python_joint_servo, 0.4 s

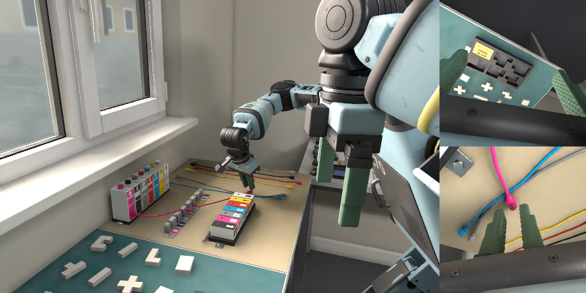R joints 115 50 -108 107 -93 94 10, 425 -318 38, -26 -28 -92, 73 -68 0, 19. L joints 156 76 -92 126 -60 112 -124, 331 350 340, 1 0 -100, 0 100 0, 110. Torso joints 398. Base. Camera 453 742 526, 7 -95 -31, -100 -8 1
right.servo_j([2.014, 0.877, -1.887, 1.865, -1.629, 1.635, 0.179])
right.gripper.move(0.019)
left.servo_j([2.725, 1.321, -1.600, 2.199, -1.047, 1.956, -2.158])
left.gripper.move(0.110)
torso.move(0.398)
base.move(0.000, 0.000, 0.000)

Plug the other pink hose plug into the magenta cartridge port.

right.servo_j([1.977, 0.886, -1.891, 1.867, -1.676, 1.573, 0.170])
left.servo_j([2.726, 1.320, -1.599, 2.200, -1.046, 1.956, -2.156])
